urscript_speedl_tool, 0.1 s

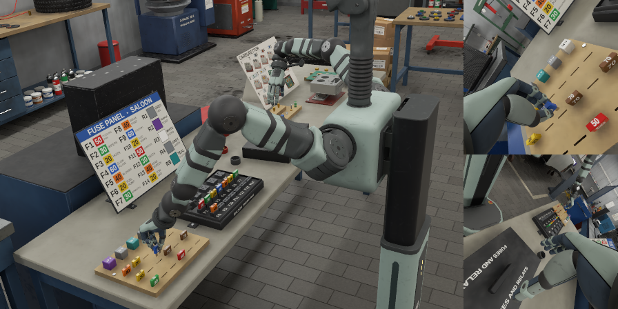R 145 723 1948, 0 100 0, -39 0 -92, 81, tips 13 -10 103, 18 89 104, 3 90 105, -11 90 102. L -270 865 1186, 0 100 0, 87 0 -50, 2, tips 13 -31 104, 20 -46 105, 5 -45 106, -9 -34 53. Base. Camera 920, -3 44 90, 100 6 0

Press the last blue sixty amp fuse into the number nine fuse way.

speedl(in_tool([0.000, 0.000, 0.000, 0.00, 0.00, 0.00]), a=5) # right
rq_move(0) # right
set_thumb([0.000, 0.000, 0.000]) # right
set_index([0.000, 0.000, 0.000]) # right
set_middle([0.000, 0.000, 0.000]) # right
set_ring([0.000, 0.000, 0.000]) # right
speedl(in_tool([0.159, 0.021, -0.107, 0.00, 0.00, 0.00]), a=5) # left
rq_move(255) # left
set_thumb([0.000, 0.000, 0.000]) # left
set_index([0.000, 0.000, 0.000]) # left
set_middle([0.000, 0.000, 0.000]) # left
set_ring([0.000, 0.000, 0.000]) # left
set_base([0.000, 0.000, 0.00])
